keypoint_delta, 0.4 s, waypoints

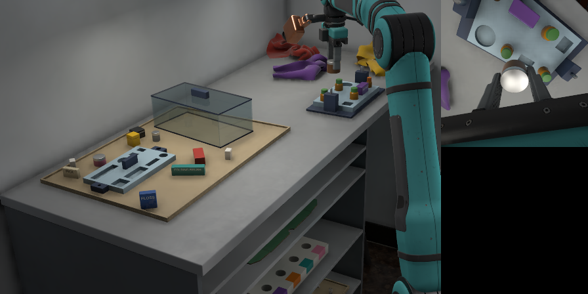R 321 615 1956, -1 100 -1, 19 0 -98, 41. Base. Camera 735, -2 41 91, 100 6 0

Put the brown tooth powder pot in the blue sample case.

R550504560502499497500500507 B500500500
